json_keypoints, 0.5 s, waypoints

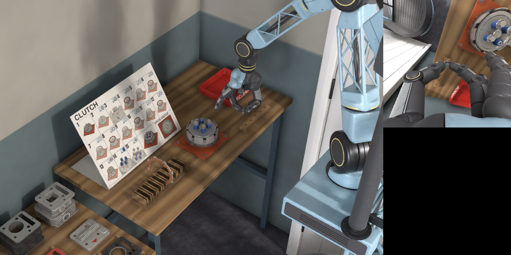R 546 -85 152, 1 0 -100, 94 34 1, 7, tips 0 -16 176, 30 94 176, 0 14 177, -30 94 176. Base. Camera -359 1367 1486, 48 -60 -65, -78 -63 1
{"arm": {"points": [545.2, -85.4, 271.6, 533.4, -89.4, 151.5, 558.6, -80.4, 151.7], "thumb": [0.0, -16.0, 175.7], "index": [30.3, 94.0, 176.2], "middle": [0.0, 14.1, 177.4], "ring": [-30.3, 94.3, 176.2]}, "base": [0.0, 0.0, 0.000]}

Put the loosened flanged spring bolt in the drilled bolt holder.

{"arm": {"points": [545.4, -105.3, 264.5, 537.5, -99.8, 144.5, 554.0, -111.0, 144.6], "thumb": [0.0, -7.1, 171.4], "index": [30.3, 94.1, 176.1], "middle": [0.0, 1.3, 171.9], "ring": [-30.3, 94.1, 176.3]}}
